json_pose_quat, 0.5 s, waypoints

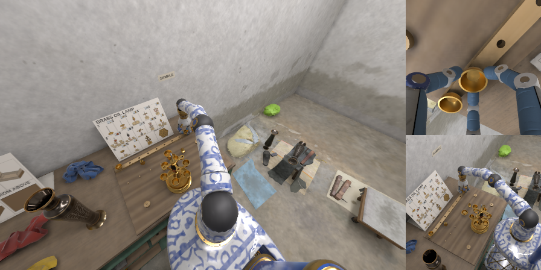R 662 -227 50, 0 0 -100, 99 14 0, 35, tips 0 -26 146, 22 12 146, -22 13 146. Base. Camera 3 104 825, 53 -40 -75, -60 -80 0
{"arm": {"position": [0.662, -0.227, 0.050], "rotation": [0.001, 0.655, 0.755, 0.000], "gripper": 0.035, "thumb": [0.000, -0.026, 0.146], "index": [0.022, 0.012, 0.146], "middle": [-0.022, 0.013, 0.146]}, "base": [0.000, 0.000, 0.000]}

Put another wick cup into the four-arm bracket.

{"arm": {"position": [0.662, -0.227, 0.060], "gripper": 0.019, "thumb": [0.000, -0.017, 0.143], "index": [0.011, 0.006, 0.141], "middle": [-0.012, 0.006, 0.142]}}
